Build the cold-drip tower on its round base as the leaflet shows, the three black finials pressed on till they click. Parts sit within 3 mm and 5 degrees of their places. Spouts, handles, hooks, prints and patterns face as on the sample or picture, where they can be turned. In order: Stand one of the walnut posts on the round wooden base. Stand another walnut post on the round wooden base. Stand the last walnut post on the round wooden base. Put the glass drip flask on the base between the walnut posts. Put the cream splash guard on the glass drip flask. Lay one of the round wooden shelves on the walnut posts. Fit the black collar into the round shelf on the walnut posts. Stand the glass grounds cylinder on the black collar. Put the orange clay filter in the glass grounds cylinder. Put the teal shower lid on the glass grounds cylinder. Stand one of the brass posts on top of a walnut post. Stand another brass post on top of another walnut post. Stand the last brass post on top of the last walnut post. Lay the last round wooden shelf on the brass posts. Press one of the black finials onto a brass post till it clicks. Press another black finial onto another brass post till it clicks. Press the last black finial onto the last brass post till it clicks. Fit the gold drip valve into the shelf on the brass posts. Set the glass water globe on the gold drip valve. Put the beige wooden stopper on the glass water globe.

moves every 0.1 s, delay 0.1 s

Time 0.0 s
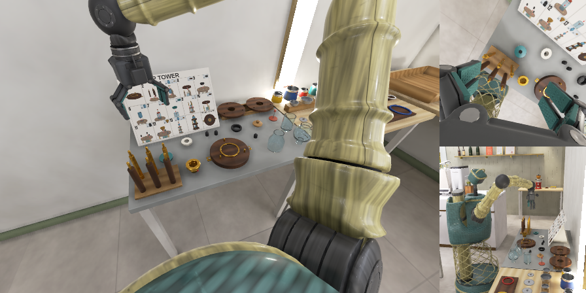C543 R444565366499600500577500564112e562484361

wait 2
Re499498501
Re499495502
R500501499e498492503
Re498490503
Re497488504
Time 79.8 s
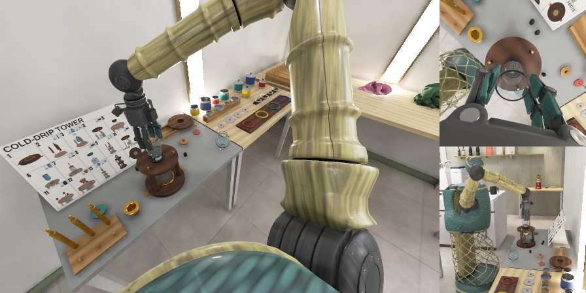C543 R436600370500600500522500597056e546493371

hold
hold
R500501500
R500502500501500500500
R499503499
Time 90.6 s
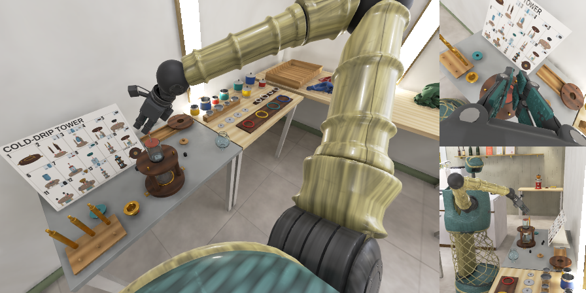C543 R435584370437576516523499597011e585505370

R500506499
R500505499
R499504499
R499505500
R500505500
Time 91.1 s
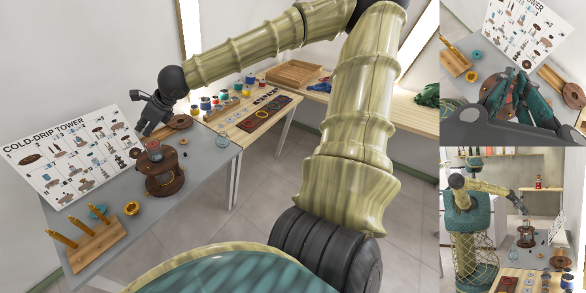C543 R435587371437576516523499597011e585505370

R500505500
R500505499
R499506499
R500506500
R500505500
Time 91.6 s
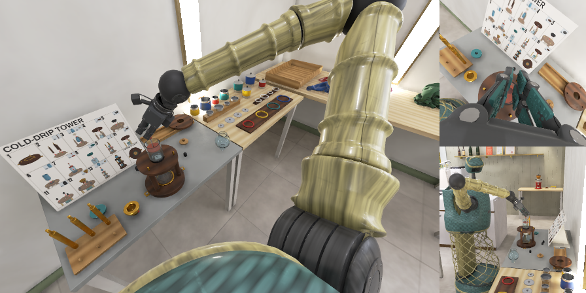C543 R434590371437576516523499597011e584506371

R500505500
R500505500
R499505500
R500505499
R500505499
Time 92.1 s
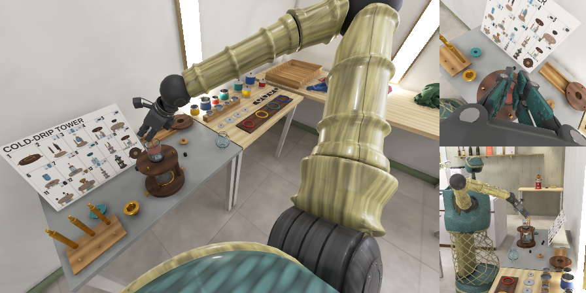C543 R434593371437576516523499597011e583506372

R500505500e499505503
R499505500
R499506500
R500505499
R500505499
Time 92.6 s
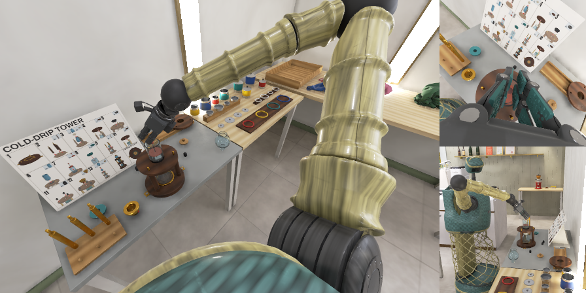C543 R434596371437576516523499597011e582508373

R500505500
R500505500
R500505500
R500505499
R500506499
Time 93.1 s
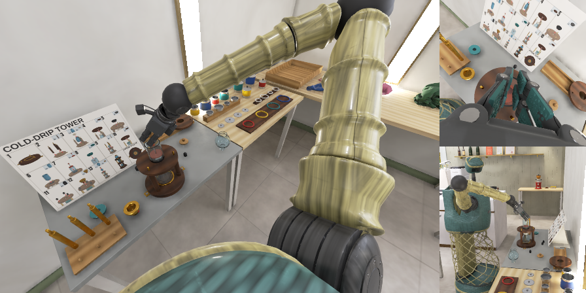C543 R435599371437576516523499597011e581509374

R499506499
R499504500
hold
hold
R500500500500500500510
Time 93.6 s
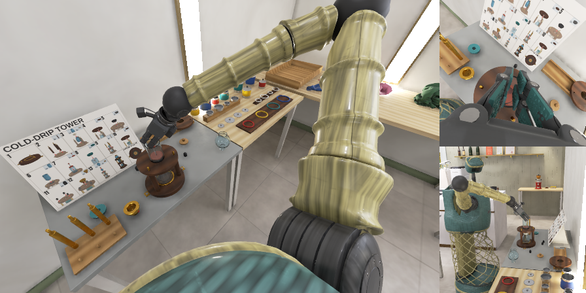C543 R434601371437576516523499597011e580509375

R500500500500500500506
hold
R500500499
hold
hold
R500496500
